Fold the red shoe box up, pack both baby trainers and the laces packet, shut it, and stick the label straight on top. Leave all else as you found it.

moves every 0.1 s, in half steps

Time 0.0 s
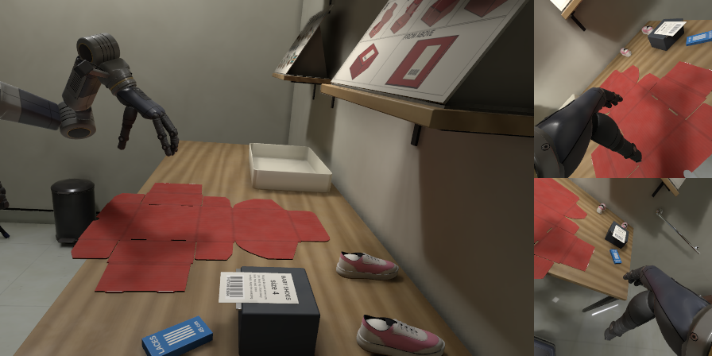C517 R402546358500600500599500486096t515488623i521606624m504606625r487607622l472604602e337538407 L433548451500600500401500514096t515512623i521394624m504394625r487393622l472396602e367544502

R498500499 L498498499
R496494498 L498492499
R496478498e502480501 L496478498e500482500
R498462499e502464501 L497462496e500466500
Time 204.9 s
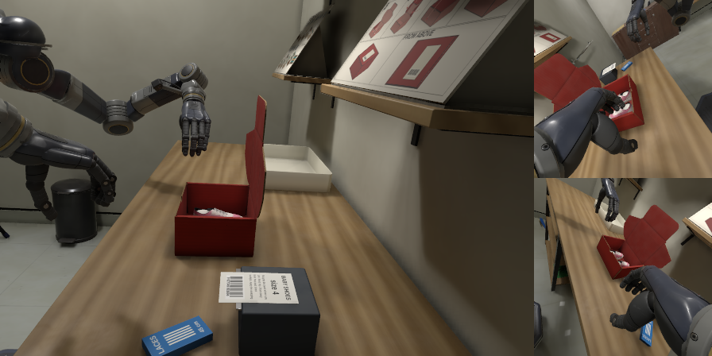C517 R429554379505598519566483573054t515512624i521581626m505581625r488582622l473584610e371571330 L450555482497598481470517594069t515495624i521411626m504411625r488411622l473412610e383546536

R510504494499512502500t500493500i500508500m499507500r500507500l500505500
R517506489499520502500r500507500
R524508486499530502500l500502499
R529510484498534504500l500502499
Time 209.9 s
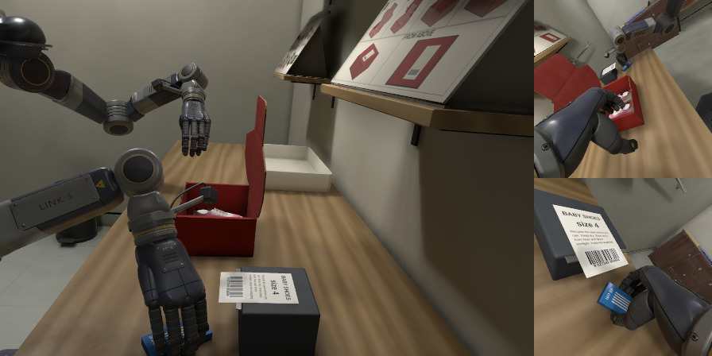C517 R477591355500600500562500421043t515516624i521574625m504574625r487572622l473573609e395568340 L450555482497598481470517594069t515495624i521411626m504411625r488411622l473412610e383546536

Rt501514498i500497499m500497499r500499500
hold
Ri500494499m500496499l500498500
Rr500498499
R498498499
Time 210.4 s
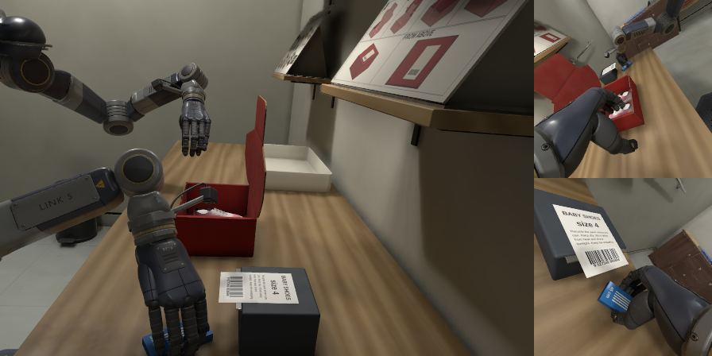C517 R477591355500600500562500421040t516519624i521574625m504574625r487573622l473570609e395568340 L450555482497598481470517594069t515495624i521411626m504411625r488411622l473412610e383546536

R498486499t499510498
R498470499
R497448501
R498432499
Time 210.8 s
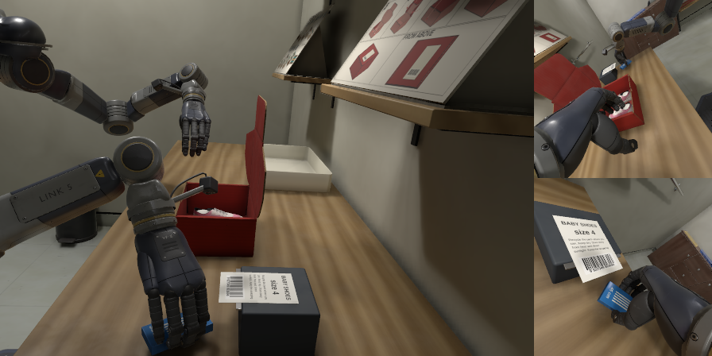C517 R477585355500600500562500421040t515519624i521574625m504574625r487573621l473570609e398566340 L450555482497598481470517594069t515495624i521411626m504411625r488411622l473412610e383546536

R498424499500498500500
R498424499e535462487
R498442499
R498462499
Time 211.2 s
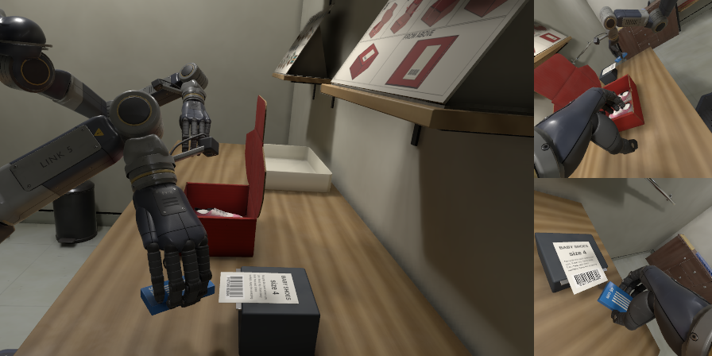C517 R477571354500600500562500422040t515518624i521574625m504574625r487573621l473570609e404559338 L450555482497598481470517594069t515495624i521411626m504411625r488411622l473412610e383546536

R497482501
hold
hold
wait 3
R499500497
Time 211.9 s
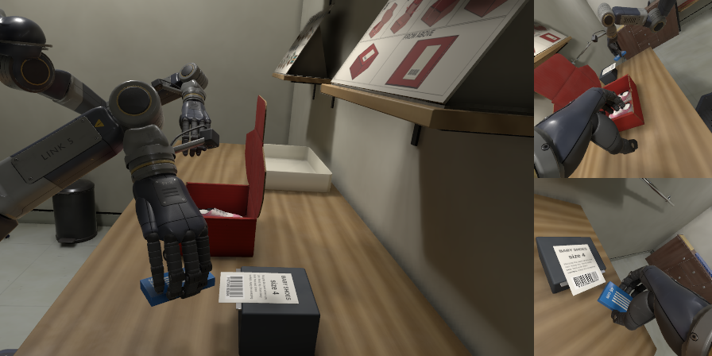C517 R477567355500600500562500422040t515518624i521574625m504574625r487573621l473570609e406558338 L450555482497598481470517594069t515495624i521411626m504411625r488411622l473412610e383546536

hold
hold
hold
R495496513500496500500
